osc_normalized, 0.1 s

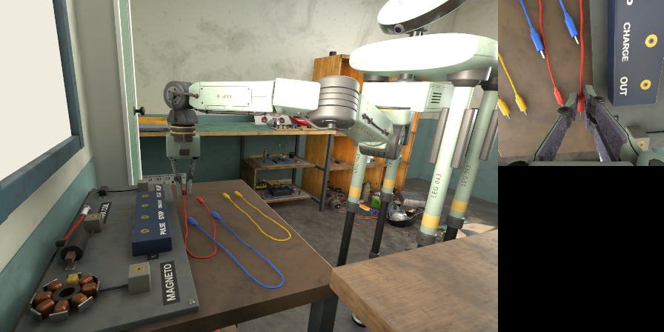R 802 -199 50, 1 0 -100, 96 -29 1, 10. Base. Camera 1020 451 310, -53 -80 -27, -84 54 5

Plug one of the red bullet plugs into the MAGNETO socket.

[0.050, 0.097, 0.056, 0.149, -0.049, -0.065, 0.99, 0.000, 0.000, 0.000]
